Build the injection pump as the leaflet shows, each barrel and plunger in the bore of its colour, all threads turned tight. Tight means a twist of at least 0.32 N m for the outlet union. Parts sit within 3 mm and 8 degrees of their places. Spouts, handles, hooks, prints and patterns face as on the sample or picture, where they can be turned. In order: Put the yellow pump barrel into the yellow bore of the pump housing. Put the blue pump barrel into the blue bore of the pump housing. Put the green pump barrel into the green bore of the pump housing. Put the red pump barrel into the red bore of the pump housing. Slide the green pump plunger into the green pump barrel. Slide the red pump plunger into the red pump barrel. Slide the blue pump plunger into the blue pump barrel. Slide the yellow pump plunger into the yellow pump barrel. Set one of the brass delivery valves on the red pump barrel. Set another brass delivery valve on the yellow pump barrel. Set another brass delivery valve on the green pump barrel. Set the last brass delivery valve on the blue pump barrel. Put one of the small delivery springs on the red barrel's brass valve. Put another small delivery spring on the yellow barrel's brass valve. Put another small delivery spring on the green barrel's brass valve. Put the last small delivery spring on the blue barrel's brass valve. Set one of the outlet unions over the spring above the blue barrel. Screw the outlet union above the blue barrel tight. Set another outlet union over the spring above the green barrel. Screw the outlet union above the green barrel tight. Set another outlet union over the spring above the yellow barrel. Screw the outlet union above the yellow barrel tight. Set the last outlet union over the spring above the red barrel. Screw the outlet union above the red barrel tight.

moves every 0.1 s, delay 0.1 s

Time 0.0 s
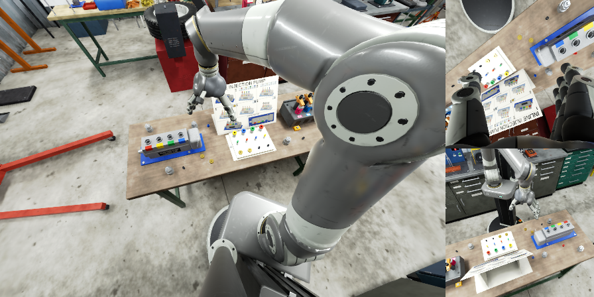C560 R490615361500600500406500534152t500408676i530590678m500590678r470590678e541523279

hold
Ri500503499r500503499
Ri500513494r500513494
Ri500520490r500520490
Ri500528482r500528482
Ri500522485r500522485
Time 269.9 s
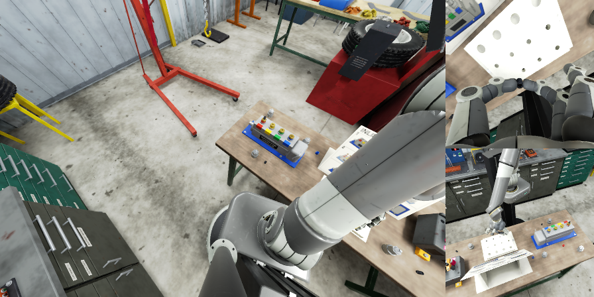C560 R644672283502600496519495402008t500483657i530594676m500515661r470594676e577529286

R470488542
R471489542
R471489542
R471489542
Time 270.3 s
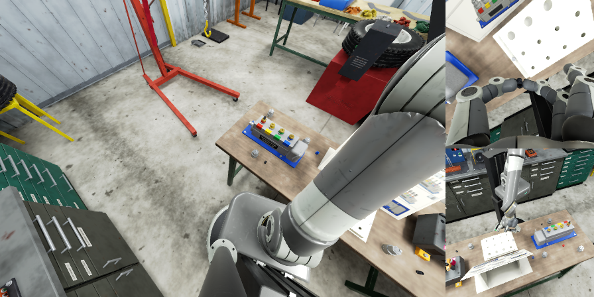C560 R630667302501600495519495402008t500483657i530594676m500515661r470594676e565526285

R471489542e485497496
R471490542
R471490542
R470490543
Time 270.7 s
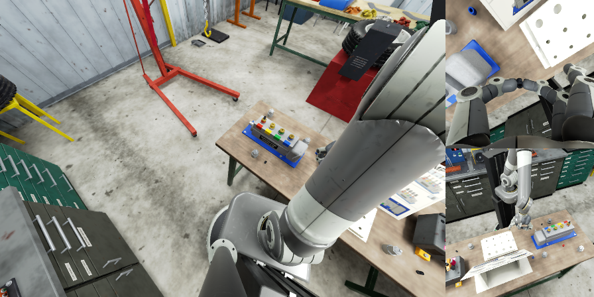C560 R617662320501600495519495402008t500483657i530594676m500515661r470594676e557525284

R470490542
R471490542
R471491542
R471491542
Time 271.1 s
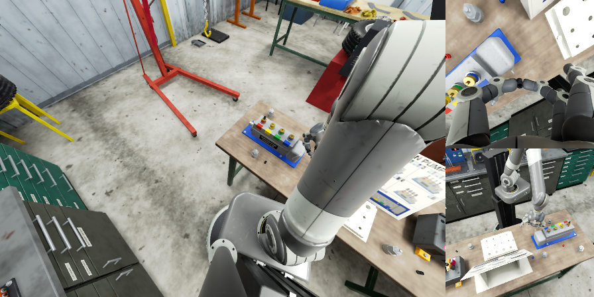C560 R604658339501600495519495402008t500483657i530594676m500515661r470594676e551526287

R471491543
R471492543
R470493542
R470494542
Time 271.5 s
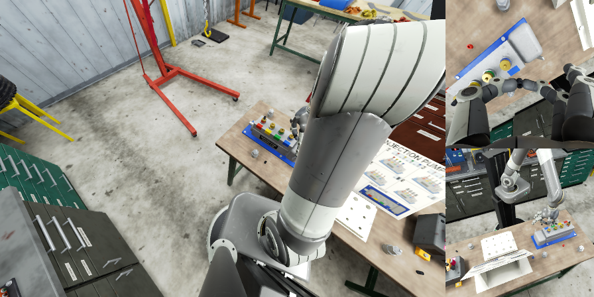C560 R591654358501600495519495402008t500483657i530594676m500515661r470594676e545529294

R472496540
R475499537
R479506532
R482513526
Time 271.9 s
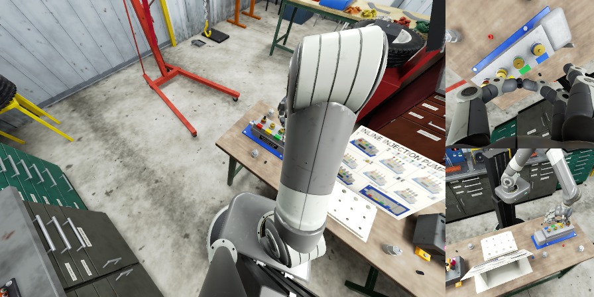C560 R578652376501600495519495402008t500483657i530594676m500515661r470594676e539534302

R488514516
R495511507
R499506502
hold
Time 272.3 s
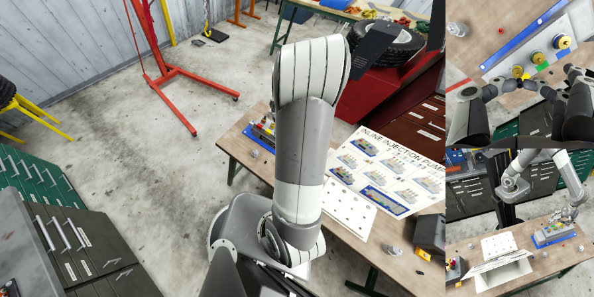C560 R572657383501600495519495402008t500483657i530594676m500515661r470594676e537539309

hold
hold
hold
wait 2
R500505500
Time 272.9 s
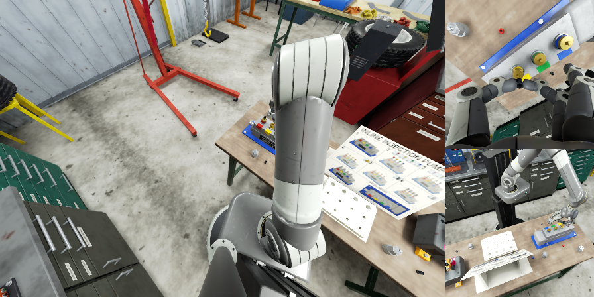C560 R572658384501600496519496402008t500483657i530594676m500515661r470594676e537539309

R500510500
R500510501
R500508501
R500507500
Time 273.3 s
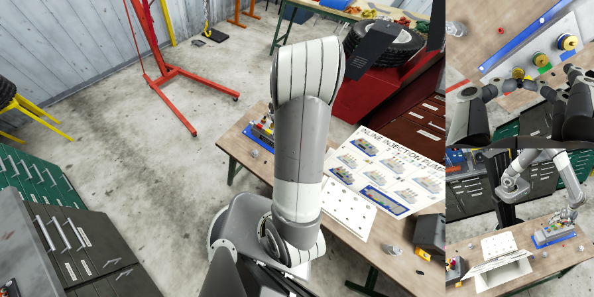C560 R572661384501600496519495402008t500483657i530594676m500515661r470594676e536540310

R500507499
R500504500
hold
hold
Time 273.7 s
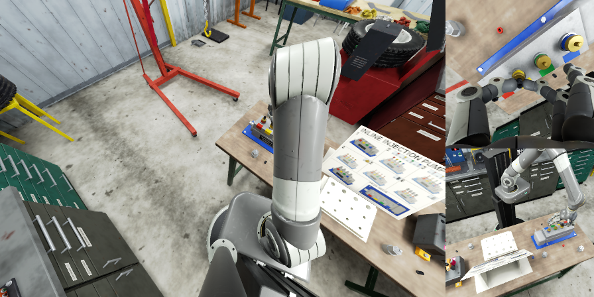C560 R572664384501600495519495402007t500484657i530594676m500515661r470594676e536541312

hold
Rt500503499m500495498
Rt500499500m500499500
Rt500498500m500501500
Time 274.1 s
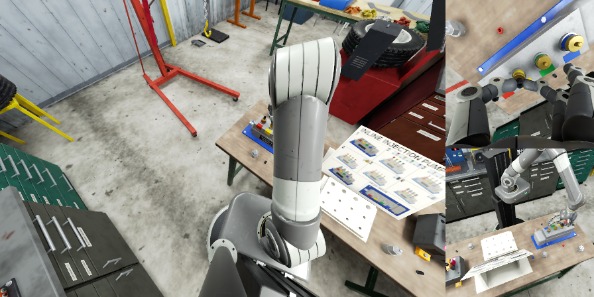C560 R572664384501600496519496402008t500483657i530594676m500515661r470594676e536541312

Rt500497500m500503500
Rt500496500m500504500
Rt500494500i500509496m500507499r500509496
Ri500516491m500505499r500519490
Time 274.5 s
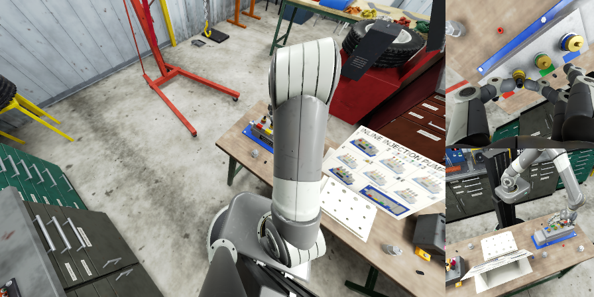C560 R572664384501600496519496402013t500481657i530594676m500517661r470594676e536541312

Rt500497501i500517491m500503499r500520489
Ri500516490r500517489
Ri500513491r500512490
Ri500512491r500509492
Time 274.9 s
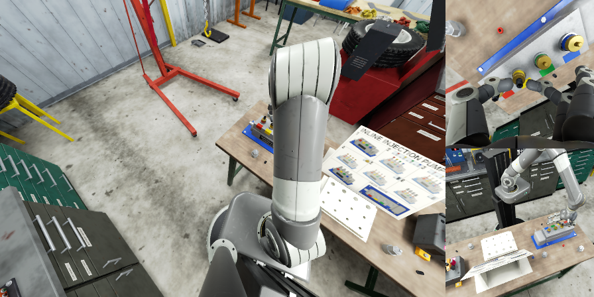C560 R572664384501600496519496402022t500476658i530614665m500522660r470616664e536541312

hold
Ri500505496r500504497
Rr500502498
hold
R500498500
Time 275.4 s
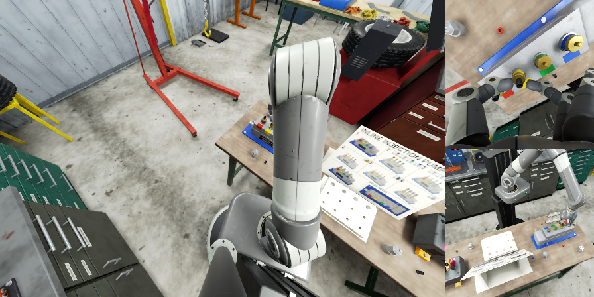C560 R572664384501600496519496402023t500476658i530624657m500522660r470624657e536541312

R500494500
R500491500r500501500
R500491500
R500494500
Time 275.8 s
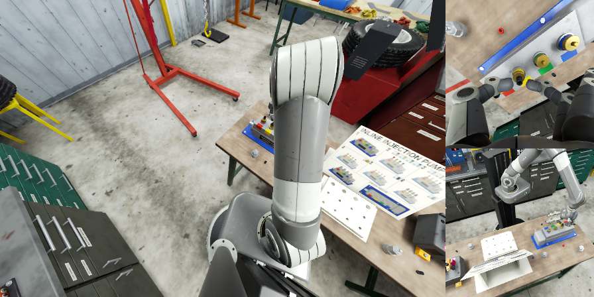C560 R572661384501600496519496402023t500476658i530624657m500522660r470625656e536541311

R500497499
hold
R500500500
hold
Rt500498503m500502502
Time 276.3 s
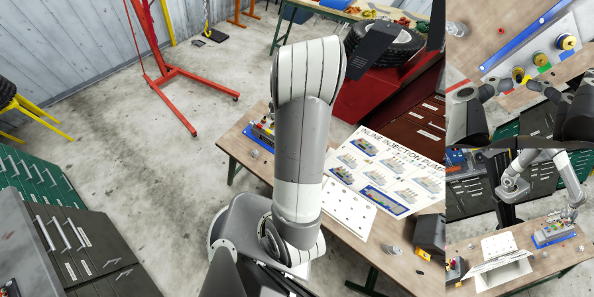C560 R572660384501600496519496402023t500476658i530624657m500522660r470625657e536540310

Rt500484514m500517513
Rt500461521m500542520
Rt500444517m500556516
Rt500446506m500551505
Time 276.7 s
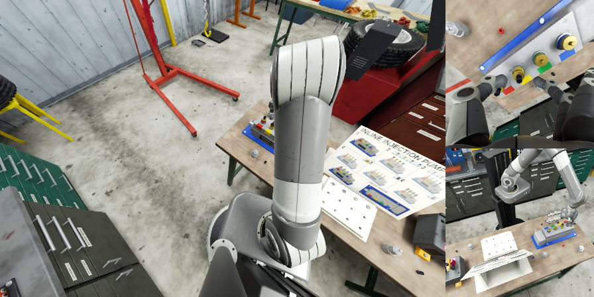C560 R572660384501600496519496402071t500454675i530624657m500548678r470625657e536540310

Rt500467499m500532498
Rt500481496m500514497
hold
hold
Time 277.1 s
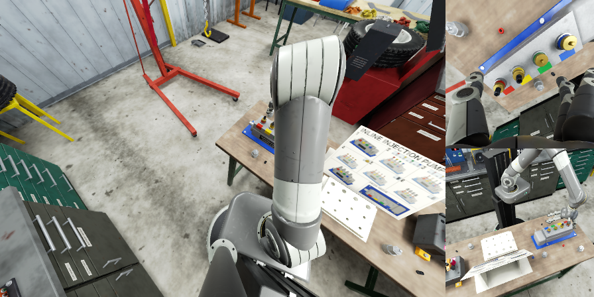C560 R572660384501600496519496402152t500410677i530624657m500590679r470625657e536540310

R500498499t500507499m500492500
R500495499t500512500m500488500
R500494499t500510499m500489500
R500495499t500508498m500490499
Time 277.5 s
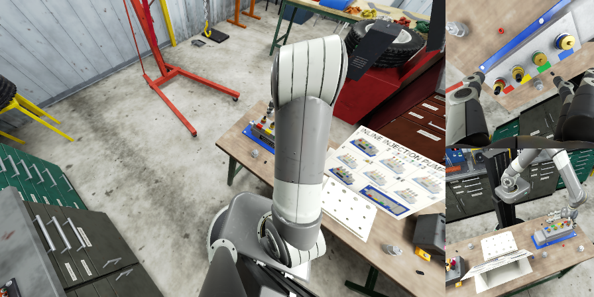C560 R572659384501600496519496402140t500417677i530624657m500580679r470625657e536540309

R500495498t500507499m500490499
R500494497500499500500t500507499m500489499
R499492493t500507500m500488500
R499491490t500507500m500487500
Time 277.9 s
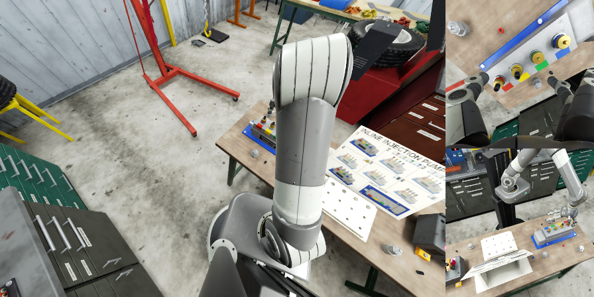C560 R572656383501600496520496402120t500425676i530624657m500568678r470625657e537538308

R499491489t500508500m500487500
R499491489t500508500m500488500
R498493488499499500500t500509500m500488500
R498496485t500509500m500488500
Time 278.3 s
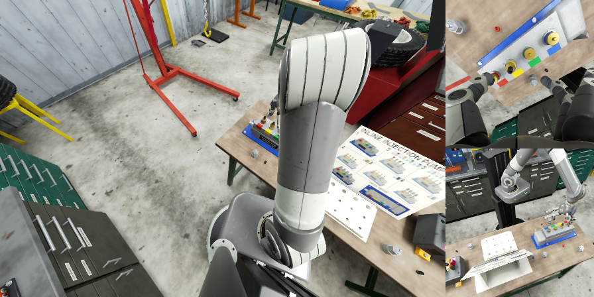C560 R572652378501600496520496402097t500433676i530624657m500553678r470625657e537534302

R497498483t500510500m500488500
R497500482t500510500m500488500
R497501481500499500500t500510500m500488500
R497501481t500510500m500488500
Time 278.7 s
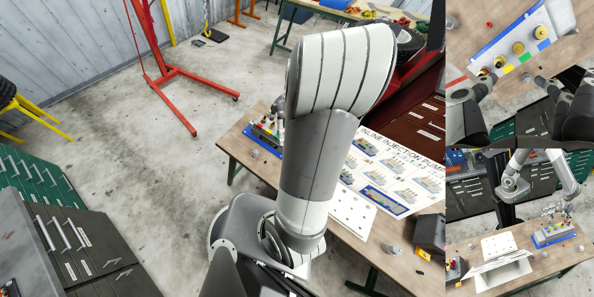C560 R570652370501600496521496402073t500443676i530624657m500539678r470625657e537531297

R497503482t500511500m500488500
R497506483t500511500m500489500
R497508483499499500500t500512500m500495500
R497508483t500512500m500496500
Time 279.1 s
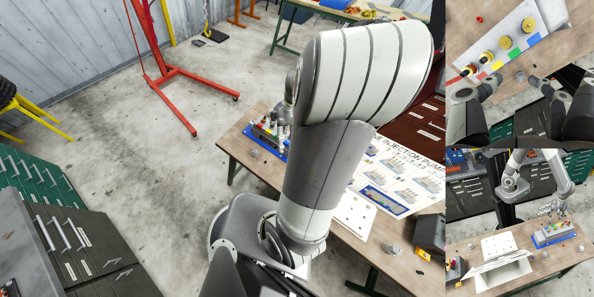C560 R569654362501600496522496402048t500454676i530624657m500526678r470625657e538528291

R497509483t500512500
R496510484t500513500
R497511485t500509500
R497512486500499500500t500503499i500499500m500495499r500499501
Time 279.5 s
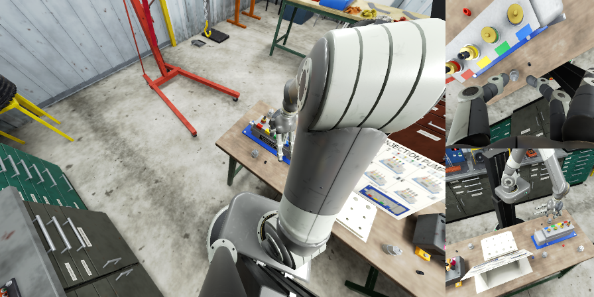C560 R568658355501600495523495403032t500468676i530624657m500523678r470625657e538526288

R497513487t500504499i500500499m500499500r500500499
R497514487i500500499m500497499r500499500
R497515487t500507499i500497503m500493498r500498502
R498515489500499500500t500500501i500501499m500501500r500503497
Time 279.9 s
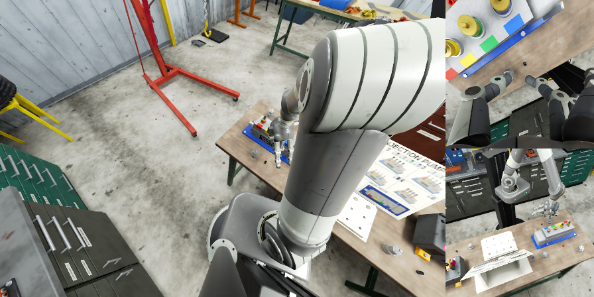C560 R566664349501600495523495403025t500472675i530623657m500521677r470620661e538526287

R499516490t500503499i500499501m500497499r500504497
R499517492t500500501i500502498m500505502r500505496
R498517493t500501500m500504501
R498517493
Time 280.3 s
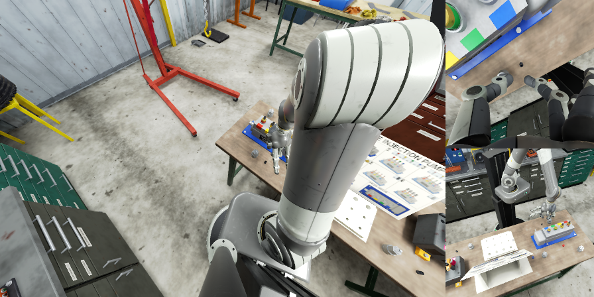C560 R566671345501600495524495403022t500475675i530623658m500520677r470623658e538527289

R499517494
R499516496r500502498
R499516497
R500515497
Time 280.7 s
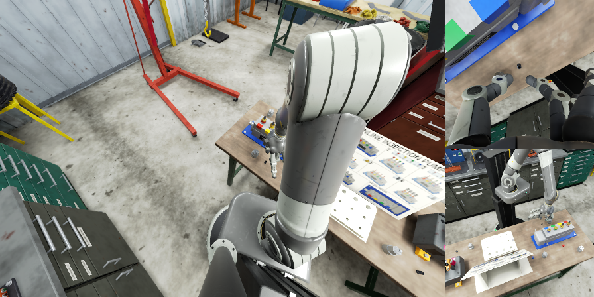C560 R565679342501600495524495403025t500475676i530624657m500523678r470623659e537530294

R500514498
R500514498
R500511499
R500508499
